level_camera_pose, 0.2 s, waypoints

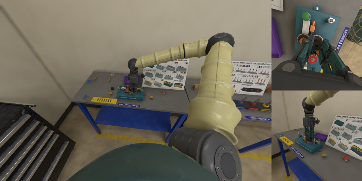R -13 596 627, 1 100 0, -19 0 -98, 24. Base. Head -35 45. Camera 702, 0 71 71, 100 0 0
R497649407501600500481500402024 B500500500 E500500

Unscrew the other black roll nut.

R497649407500600499526499403018 E501500
